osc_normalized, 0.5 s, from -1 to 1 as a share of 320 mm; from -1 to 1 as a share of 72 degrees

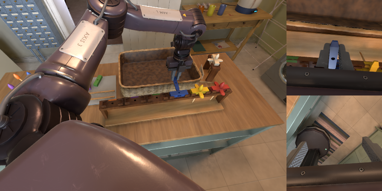R 496 -365 1175, 0 0 -100, 0 -100 0, 110. L 591 185 1053, -2 -2 -100, 71 -71 0, 17. Base. Head 36 54. Camera 116 43 1541, 47 35 -81, 59 -80 0

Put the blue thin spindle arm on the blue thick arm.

[0.000, 0.000, 0.000, 0.000, 0.000, 0.000, -1.00, -0.015, -0.012, -0.011, 0.000, 0.000, 0.000, 1.00, 0.000, 0.000, 0.000, 0.000, 0.000]
